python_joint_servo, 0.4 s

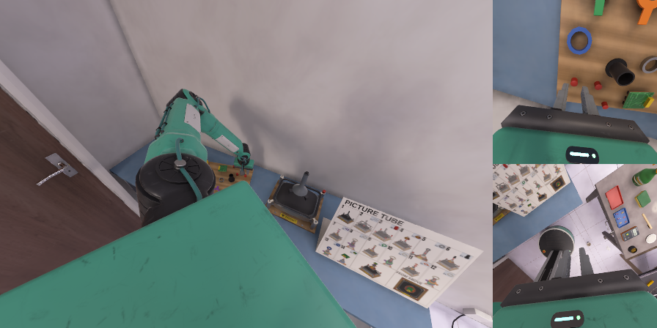R joints 121 63 -103 123 -71 95 -131, 454 -291 539, 1 0 -100, 17 -99 0, 18. L joints 71 74 -126 81 -102 30 -115, 429 644 52, 12 11 -99, -71 71 0, 26. Torso joints 833. Base. Head 59 47. Camera 95 69 843, 35 58 -73, 86 -52 0
right.servo_j([2.105, 1.100, -1.794, 2.145, -1.243, 1.654, -2.282])
right.gripper.move(0.018)
left.servo_j([1.231, 1.292, -2.191, 1.421, -1.773, 0.530, -2.009])
left.gripper.move(0.026)
torso.move(0.833)
base.move(0.000, 0.000, 0.000)
head.move(1.030, 0.819)

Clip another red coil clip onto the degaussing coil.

left.servo_j([1.230, 1.289, -2.190, 1.422, -1.777, 0.531, -2.003])
head.move(1.027, 0.819)
